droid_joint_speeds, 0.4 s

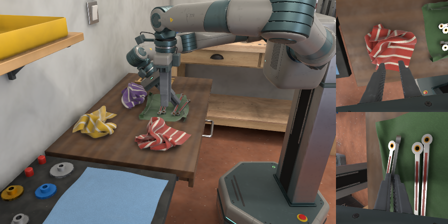R joints 80 0 -82 56 -63 105 -11, 549 87 836, -65 14 -75, 71 -26 -66, 6. L joints 123 50 -121 100 110 -83 31, 595 345 961, -1 0 -100, -22 -98 0, 30. Torso joints 591. Base. Camera 594 1178 1333, -1 -89 -45, -100 1 1

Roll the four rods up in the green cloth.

[0.00, -0.01, 0.01, -0.03, 0.01, 0.02, -0.02, 0.83, 0.00, 0.00, 0.00, 0.00, 0.00, 0.00, 0.00, 0.77, 0.000, 0.000, 0.000, 0.000]
